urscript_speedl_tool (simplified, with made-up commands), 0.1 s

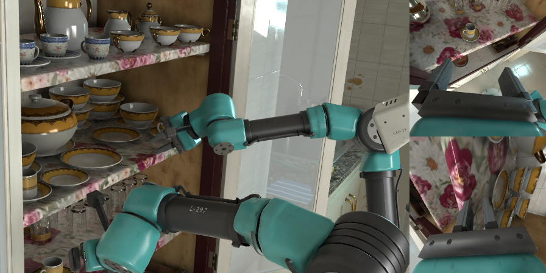R -87 472 1450, -78 56 26, -54 -83 18, 22. L -160 557 991, -36 54 76, 90 -1 43, 94. Camera 1815, 2 29 96, 100 -7 0

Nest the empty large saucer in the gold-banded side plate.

right: speedl(in_tool([-0.035, 0.084, 0.070, 0.00, -0.29, 0.20]), a=5)
right: rq_move(196)
left: speedl(in_tool([0.000, 0.000, 0.000, 0.00, 0.00, 0.00]), a=5)
left: rq_move(0)
